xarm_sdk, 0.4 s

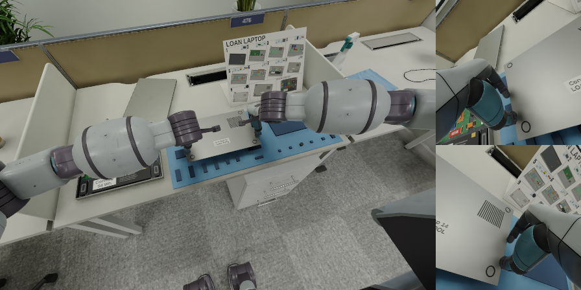R 586 -310 817, -10 -14 -99, 99 -14 -8, 20, tips 21 30 154, 22 86 155, 9 54 93. L 587 2 820, -8 11 -99, -99 -15 6, 20, tips 21 -30 153, 22 -86 155, 9 -54 93. Base. Head -17 58. Camera 179 -20 1435, 51 -15 -85, -29 -96 0
right.set_servo_cartesian([585.9, -310.4, 816.5, -175.5, 8.5, 82.6])
right.set_gripper_position(143)
right.move_thumb(20.7, 29.7, 153.6)
right.move_index(22.2, 86.4, 155.0)
right.move_middle(8.8, 53.9, 93.2)
left.set_servo_cartesian([586.5, 1.9, 820.3, 176.3, 6.8, -82.0])
left.set_gripper_position(141)
left.move_thumb(21.4, -30.0, 153.1)
left.move_index(22.3, -86.1, 154.8)
left.move_middle(8.6, -54.3, 93.0)
base.move(0.0, 0.0, 0.0)
head.move(-16.6, 57.8)

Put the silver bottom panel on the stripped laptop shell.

right.set_servo_cartesian([582.4, -207.0, 818.3, -175.3, 7.5, 83.7])
right.set_gripper_position(119)
right.move_thumb(20.9, 29.8, 153.7)
right.move_index(23.2, 80.0, 153.5)
right.move_middle(8.0, 53.9, 92.5)
left.set_servo_cartesian([582.7, 93.9, 823.5, 176.2, 6.0, -83.0])
left.set_gripper_position(119)
left.move_thumb(21.8, -30.2, 152.8)
left.move_index(23.6, -79.6, 153.6)
left.move_middle(8.5, -54.4, 93.4)
